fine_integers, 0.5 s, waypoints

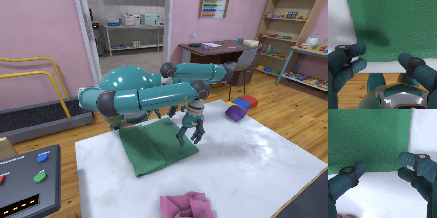R 552 80 814, -1 -4 -100, 2 100 -4, 41, tips 0 -30 145, 12 29 147, -12 29 147. L 343 83 812, 0 -4 -100, -3 -100 4, 41, tips 0 30 145, 12 -29 146, -12 -29 147. Base. Camera 903 -248 1279, -72 42 -55, 48 88 3
55197,7978,81413,-373,-31356,607,4124,0,-2964,14539,1152,2890,14671,-1151,2851,14690,34343,8294,81181,31004,-416,74,4117,0,2972,14543,1152,-2856,14648,-1151,-2852,14667,0,0,0

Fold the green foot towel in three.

55279,10959,80301,-394,-31374,677,4129,0,-3016,14518,1152,2883,14649,-1152,2838,14696,34435,11296,80140,30955,-410,62,4086,0,3017,14540,1151,-2920,14647,-1152,-2890,14655,-13,9,-1
